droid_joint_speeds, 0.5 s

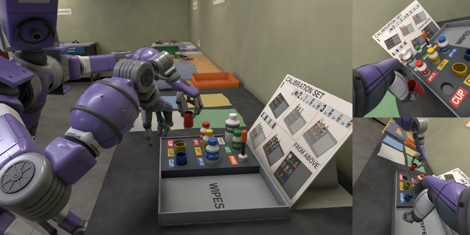R joints 86 52 -37 120 86 -84 -4, 456 -136 166, 0 0 -100, 48 88 0, 48, tips 15 15 124, 24 78 125, 6 79 125, -10 40 66. L joints 114 52 -81 108 63 -66 43, 569 154 123, 0 0 -100, -96 29 0, 29, tips 16 -24 124, 24 -67 125, 6 -68 125, -10 -43 56. Torso joints 389. Base. Camera 493 -816 480, 3 93 -36, 100 -4 -3

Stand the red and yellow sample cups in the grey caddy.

[-0.01, 0.16, 0.17, -0.27, 0.48, -0.21, -0.77, 0.49, 0.000, 0.000, 0.000, 0.000, 0.000, 0.000, 0.000, 0.000, 0.000, 0.000, 0.000, 0.000, 0.01, -0.14, -0.06, 0.21, -0.06, -0.02, 0.16, 0.85, 0.000, 0.000, 0.000, 0.000, 0.000, 0.000, 0.000, 0.000, 0.000, 0.000, 0.000, 0.000, 0.000, 0.000, 0.000, 0.000]
